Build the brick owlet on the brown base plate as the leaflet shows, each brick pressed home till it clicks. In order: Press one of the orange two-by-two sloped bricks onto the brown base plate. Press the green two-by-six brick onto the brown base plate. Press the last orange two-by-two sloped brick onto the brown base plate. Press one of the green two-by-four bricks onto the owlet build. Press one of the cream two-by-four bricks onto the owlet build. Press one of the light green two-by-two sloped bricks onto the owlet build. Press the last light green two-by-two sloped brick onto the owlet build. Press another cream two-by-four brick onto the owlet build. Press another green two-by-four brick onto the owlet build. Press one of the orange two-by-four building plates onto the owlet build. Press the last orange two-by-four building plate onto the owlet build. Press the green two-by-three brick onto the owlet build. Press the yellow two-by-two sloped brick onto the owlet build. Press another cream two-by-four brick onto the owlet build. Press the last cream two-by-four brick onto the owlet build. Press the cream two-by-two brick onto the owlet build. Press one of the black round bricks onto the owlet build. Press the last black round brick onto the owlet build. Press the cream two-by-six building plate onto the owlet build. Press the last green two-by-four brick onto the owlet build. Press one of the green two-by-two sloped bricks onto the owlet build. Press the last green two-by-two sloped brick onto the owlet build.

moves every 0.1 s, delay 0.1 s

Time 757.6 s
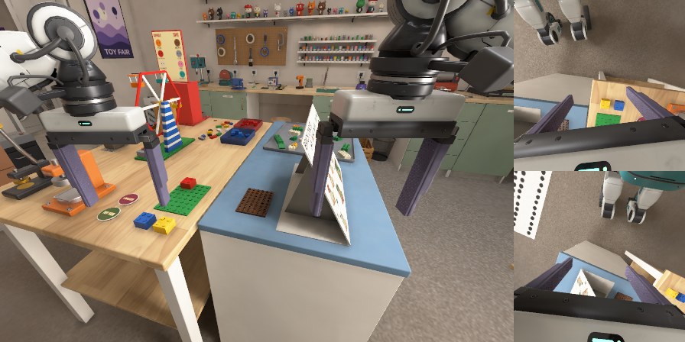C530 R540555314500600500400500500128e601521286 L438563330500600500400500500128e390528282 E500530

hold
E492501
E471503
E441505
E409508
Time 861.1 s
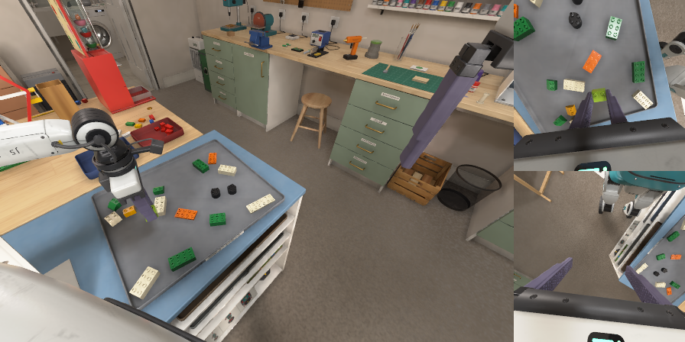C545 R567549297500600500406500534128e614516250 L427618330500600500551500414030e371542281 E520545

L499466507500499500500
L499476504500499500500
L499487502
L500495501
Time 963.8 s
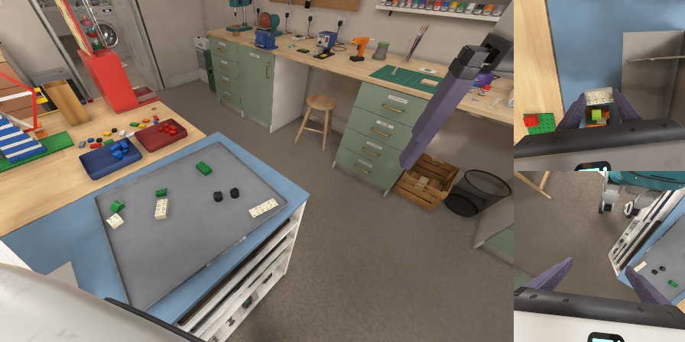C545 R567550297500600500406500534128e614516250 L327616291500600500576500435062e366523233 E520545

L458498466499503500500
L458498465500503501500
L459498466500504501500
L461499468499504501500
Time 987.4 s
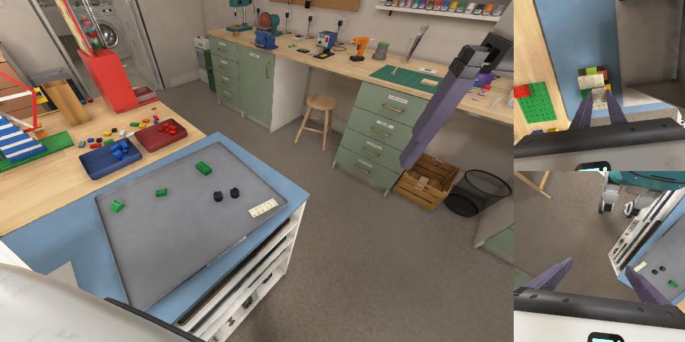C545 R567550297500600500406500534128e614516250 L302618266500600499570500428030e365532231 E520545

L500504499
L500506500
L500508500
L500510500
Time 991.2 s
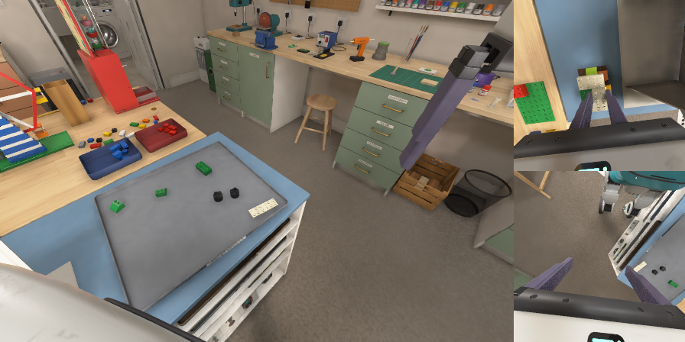C545 R567550297500600500406500534128e614516250 L301620266500600500570500429030e365532231 E520545

hold
hold
hold
hold
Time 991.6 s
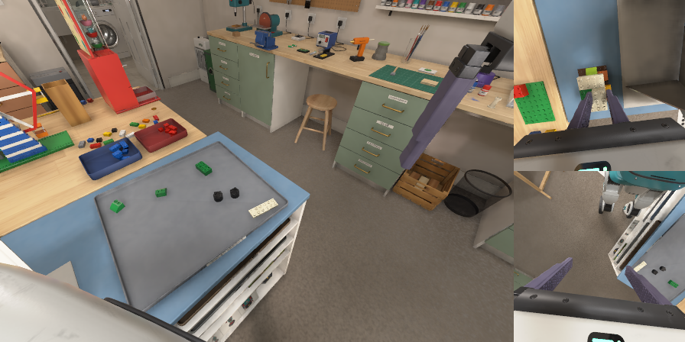C545 R567550297500600500406500534128e614516250 L302620266500600500570500429042e365532231 E520545

hold
L500499500
L500494500
L501487501
L507480506500501500500
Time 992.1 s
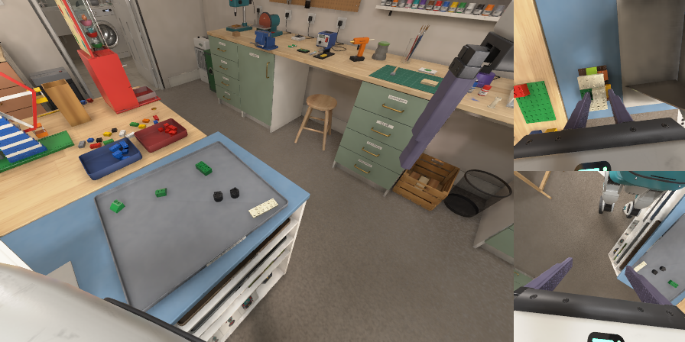C545 R567550297500600500406500534128e614516250 L302619266500600500570500429042e365532231 E520545

L514476513500502499500
L525485523500503499500
L535498532500504500503e503489495
L539505536500505500500e502494497
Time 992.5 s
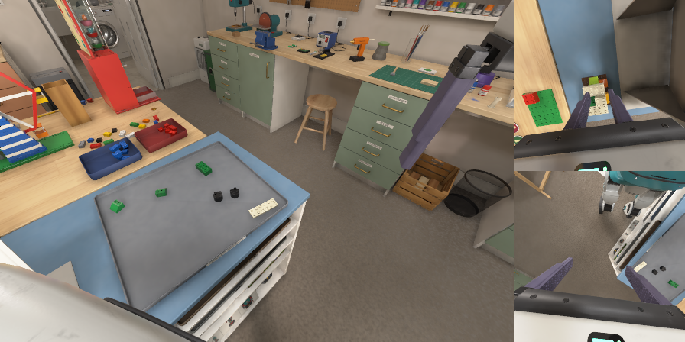C545 R567550297500600500406500534128e614516250 L310610274500600500568500426042e367525229 E520545

L539506536500505500500e500496503
L539506536500504499500
L539506536501504499500
L538506536501505500500
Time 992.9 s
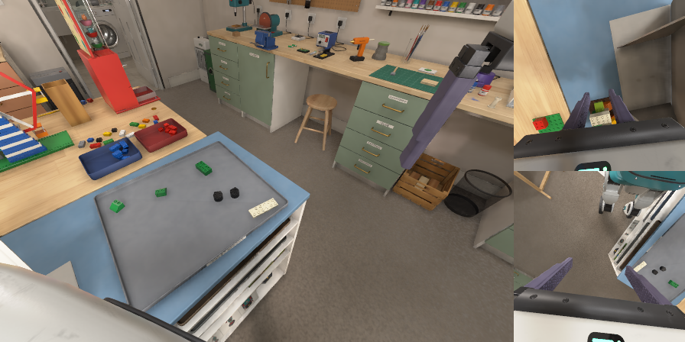C545 R567550297500600500406500534128e614516250 L325612287500600499563500422045e367522230 E520545

L539506536500505500500
L539506536500505499500e496504519
L539506536500505499500e496507520
L539506536501505499500e496508523
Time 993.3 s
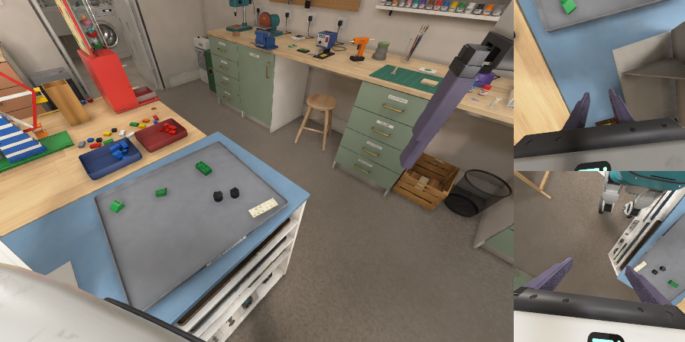C545 R567550297500600500406500534128e614516250 L342615303499600499557500418045e366522237 E520545

L539506536501505499500
L538506536500504500500
L539507535500504500500
L540506534500505500500
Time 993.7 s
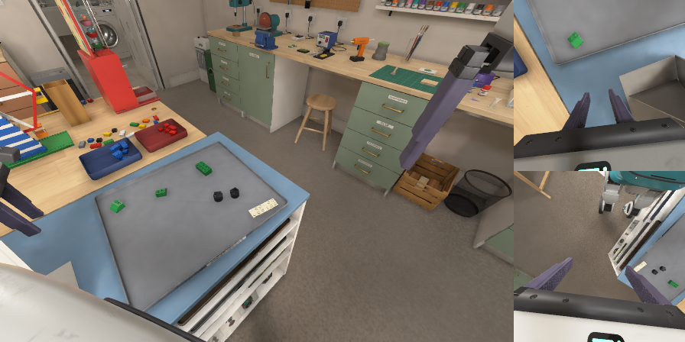C545 R567550297500600500406500534128e614516250 L362618321500600499550500414045e364526249 E520545

L542506531500505500500
L546506526501505500500
L548506520501505500500
L550506517500505499500
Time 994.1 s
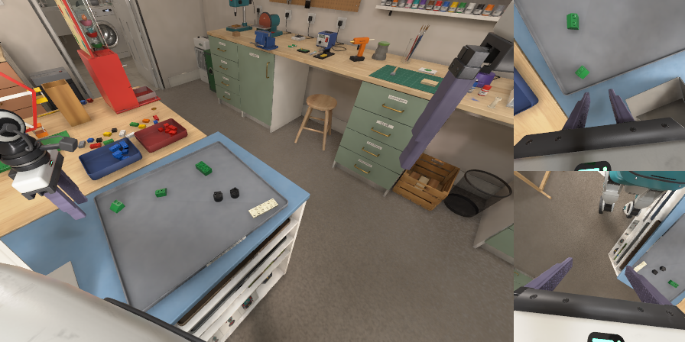C545 R567550297500600500406500534128e614516250 L381621334500600500544500410045e365531262 E520545

L550506515500505499500
L550506514500505500500
L551506514500505500500
L551506515500504500500
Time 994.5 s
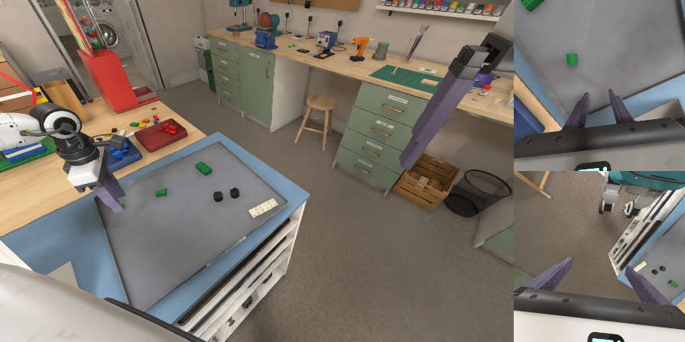C545 R567550297500600500406500534128e614516250 L403624340500600499537500407045e368538275 E520545

L551506515501504500500
L551506515501505500500
L551506515500505499500e524514534
L550506515500505499500e527514533
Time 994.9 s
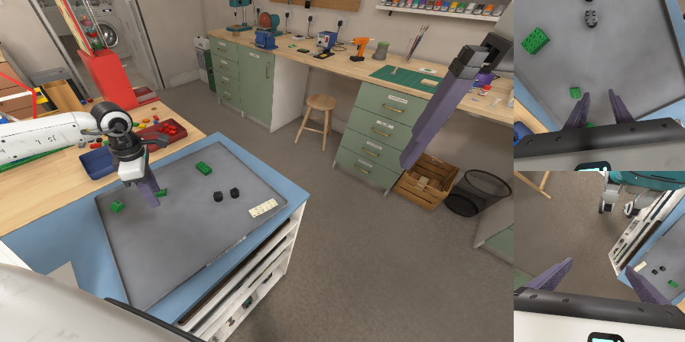C545 R567550297500600500406500534128e614516250 L426626347500600500530500405045e376546289 E520545

L550505515501505500500e530513532
L551506513500505500500e533515530
L550506515500504500500e535513528
L547507513500504500500
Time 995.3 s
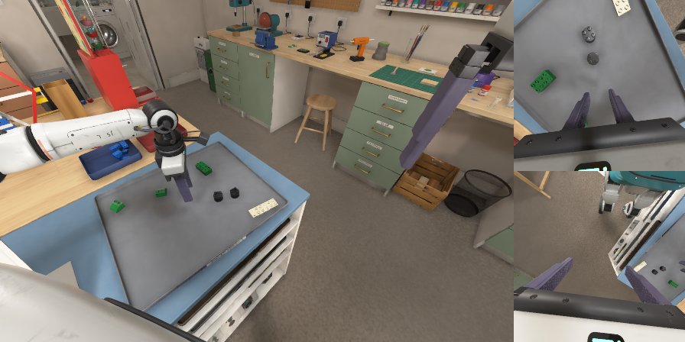C545 R567550297500600500406500534128e614516250 L448629354500600499523499403045e390553304 E520545

L542506512501504500500
L532507509501503499500
L521509506501502499500
L510507503
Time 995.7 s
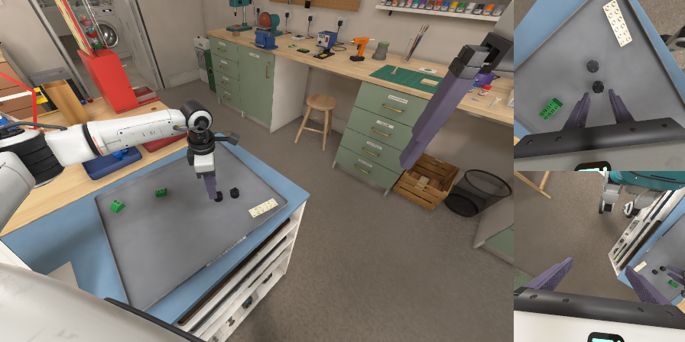C545 R567550297500600500406500534128e614516250 L465632358500600499518500402045e404557313 E520545

L503504501
hold
L500500500
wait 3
L500505500
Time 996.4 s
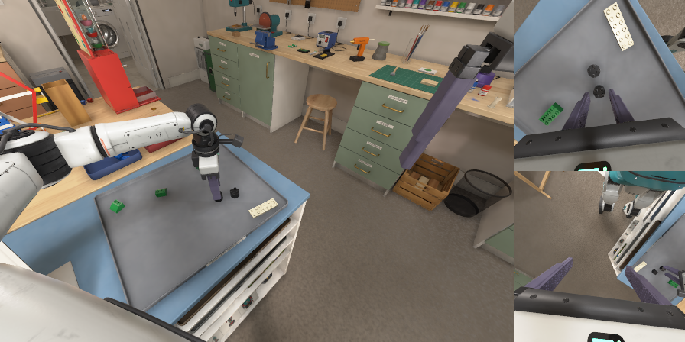C545 R567550297500600500406500534128e614516250 L466634359500600500518500402045e406558314 E520545

L500511500
L500514500
L500514501500501500500
L500511500
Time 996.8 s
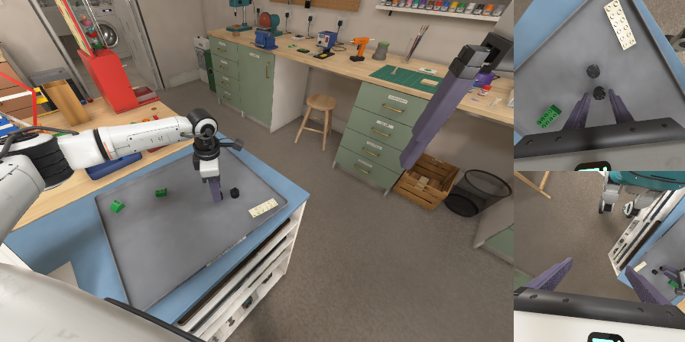C545 R567550297500600500406500534128e614516250 L466637359500600500518500402045e407559314 E520545

L500506500500500500500
hold
L500501500
L500501500500500500460
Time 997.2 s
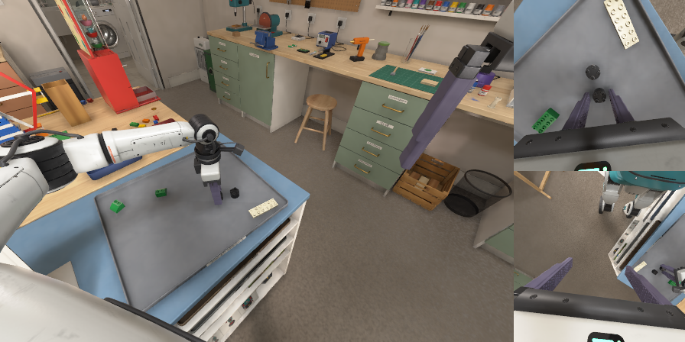C545 R567550297500600500406500534128e614516250 L466641359500600500517500401045e408561314 E520545

L500500500500500500460
L500500500500500500460
hold
hold
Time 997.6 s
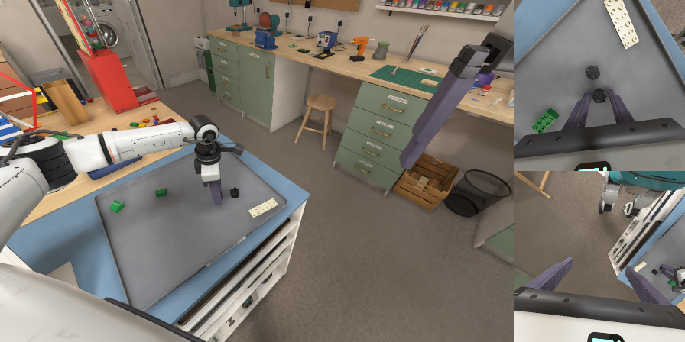C545 R567550297500600500406500534128e614516250 L466641359500600500517500401035e408561314 E520545

L500500500500500500490
L500500500500500500490
L500500500500500500490
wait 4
L500493500
L498486500
L492476498500499500500
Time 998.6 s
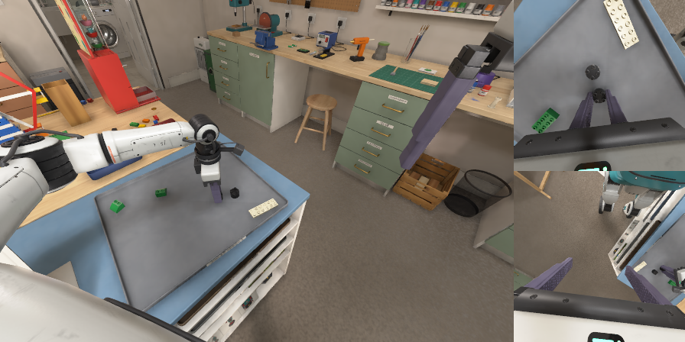C545 R567550297500600500406500534128e614516250 L466640359500600500517500401030e408560314 E520545

L484470495500498500500
L469476491500497500500
L455486488499496500500
L448492487499495500500
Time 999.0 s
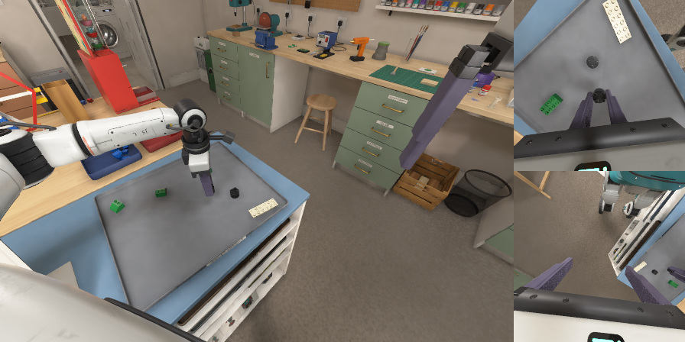C545 R567550297500600500406500534128e614516250 L459629357500600501520501402030e399555310 E520545

L448494486499495500500
L448495486499495500500
L448494486499495500500
L448494486500495500500
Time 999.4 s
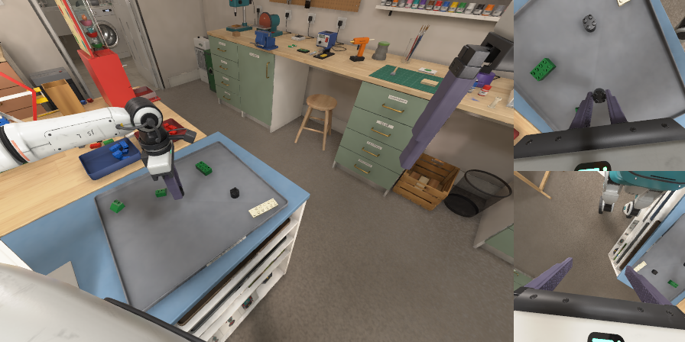C545 R567550297500600500406500534128e614516250 L436626351500600500527500404030e383550297 E520545

L447495486500495501500
L448494486499495501500
L448494486499495500500
L448494487500495500500
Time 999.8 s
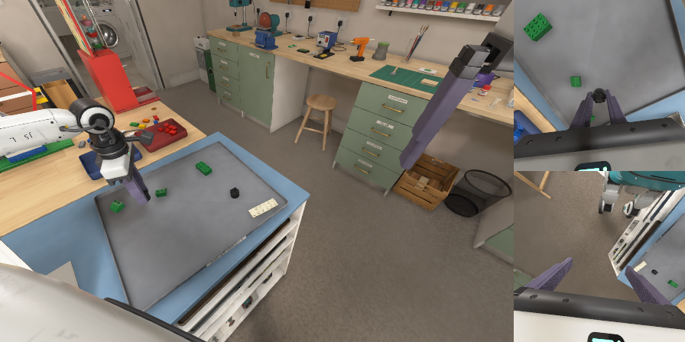C545 R567550297500600500406500534128e614516250 L413623344500600500534500406030e372542283 E520545

L447495486500495500500
L448494486500495501500
L449494485500495501500e493487474
L450494480499495500500e494488472
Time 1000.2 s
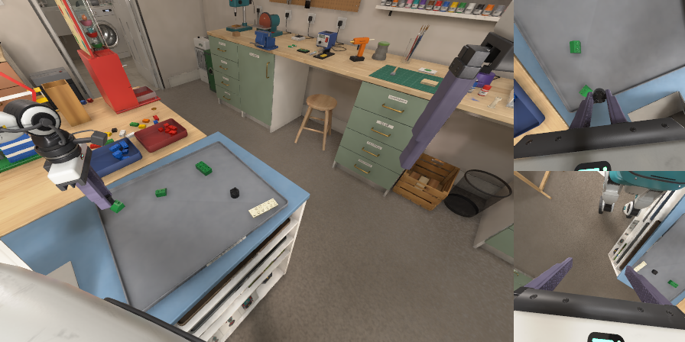C545 R567550297500600500406500534128e614516250 L389621338500600500542500409030e367534269 E520545

L452494475500495500500e495488470
L456493469500495501500e496487466
L460493465500495501500e498487465
L461493464500495500500e500487468
